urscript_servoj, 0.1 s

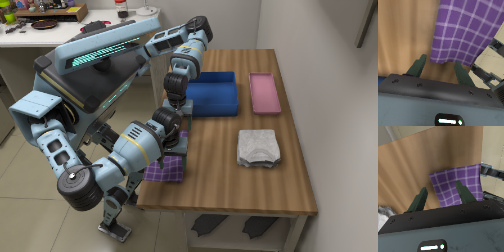R joints 126 35 -82 109 93 -97 -35, 490 -133 66, 1 0 -100, -94 -34 -1, 69. L joints 147 24 -104 117 -74 77 17, 419 62 65, -1 0 -100, -95 -33 1, 69. Torso joints 268. Base. Camera 871 -722 874, -34 66 -67, 91 42 -5
servoj([2.2062, 0.6105, -1.4385, 1.9027, 1.6208, -1.6973, -0.6184]) # right
rq_move(94) # right
servoj([2.5658, 0.4261, -1.8143, 2.0424, -1.2938, 1.3472, 0.3046]) # left
rq_move(94) # left
set_torso([0.268])
set_base([0.000, 0.000, 0.0000])

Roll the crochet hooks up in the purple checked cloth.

servoj([2.2055, 0.6022, -1.4382, 1.8842, 1.6177, -1.6984, -0.6202]) # right
servoj([2.5643, 0.4306, -1.8161, 2.0337, -1.2990, 1.3509, 0.2935]) # left
set_base([0.000, 0.000, 0.0002])
